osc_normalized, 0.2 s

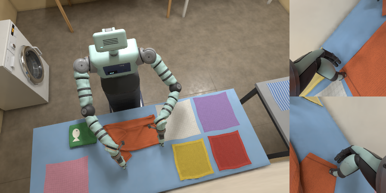R 701 -83 834, -2 0 -100, 95 31 -2, 28, tips 13 19 104, 18 59 105, 4 60 105. L 612 206 834, -1 0 -100, -100 -1 1, 28, tips 13 -19 105, 18 -60 105, 3 -60 105. Base. Camera 833 38 2147, -42 9 -90, 21 98 0

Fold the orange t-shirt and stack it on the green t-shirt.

[-0.006, -0.003, -0.042, 0.000, 0.000, 0.000, 0.30, 0.000, 0.000, 0.000, 0.000, 0.000, 0.000, 0.000, 0.000, 0.000, -0.015, -0.003, -0.046, 0.000, 0.000, 0.000, 0.30, 0.000, 0.000, 0.000, 0.000, 0.000, 0.000, 0.000, 0.000, 0.000, 0.000, 0.000, 0.000]
